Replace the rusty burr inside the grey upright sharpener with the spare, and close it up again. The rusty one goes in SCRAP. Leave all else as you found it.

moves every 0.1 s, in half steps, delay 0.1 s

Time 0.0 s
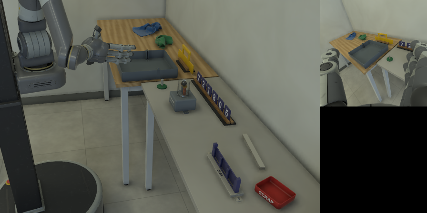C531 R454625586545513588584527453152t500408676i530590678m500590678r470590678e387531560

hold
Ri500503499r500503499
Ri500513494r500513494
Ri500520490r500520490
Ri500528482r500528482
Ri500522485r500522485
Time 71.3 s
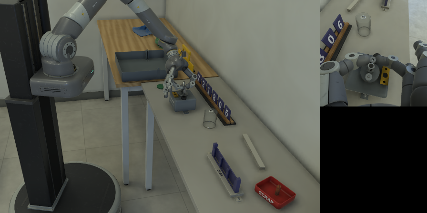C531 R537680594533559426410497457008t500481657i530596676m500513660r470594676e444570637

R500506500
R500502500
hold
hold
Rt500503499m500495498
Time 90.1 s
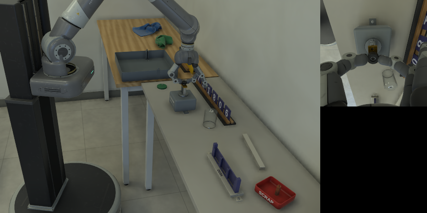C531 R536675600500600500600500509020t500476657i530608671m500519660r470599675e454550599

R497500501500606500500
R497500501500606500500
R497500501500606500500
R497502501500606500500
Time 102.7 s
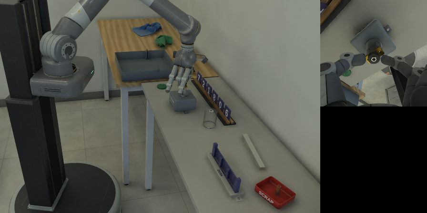C531 R535676600500600500466500406031t500472657i530623658m500526661r470622659e450564626

R500500500500398500500r500501499
R500500500500398500500e505474458
R498498499502396501500
R498498499502396501500
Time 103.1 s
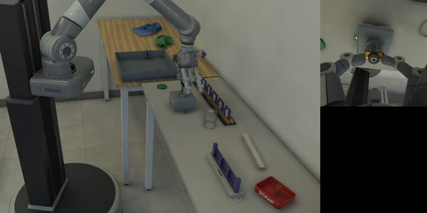C531 R535676600500600499545499410031t500472657i530625657m500526661r470623659e451557616

R500500500500398500500
R500500500500398500500e505486465
R500500500500396500500
R500500500500396500500
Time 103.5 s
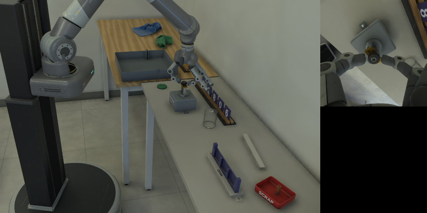C531 R535676600500600500595500470031t500472657i530625657m500526661r470623659e452553607

R501498498500396500500
R498498499500396500500
R498500499500398500500
R500500500500398500500e507494474
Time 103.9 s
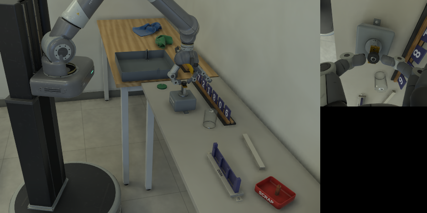C531 R535676600500600500587500548031t500472657i530625657m500526661r470623659e454550598

R500500500500396500500
R500500500500396500500
R501500498500396500500
R501500498500396500500
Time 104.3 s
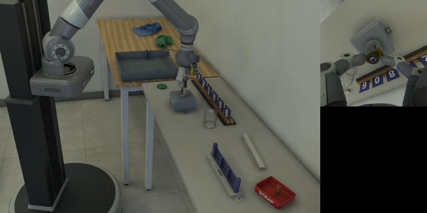C531 R535676600500600500526500597031t500472657i530625657m500526661r470623659e455549591

R500500500500398500500
R500498500500406500500e504500479
R500498500500442500500
R500500500500480500500
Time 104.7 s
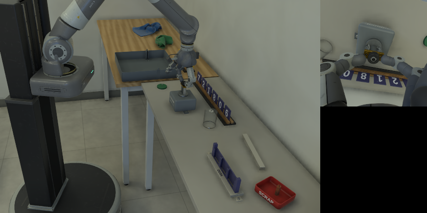C531 R535676600500600500451500587031t500472657i530625657m500526661r470623659e456548584

hold
hold
Rt500504501m500495500
Rt500505501
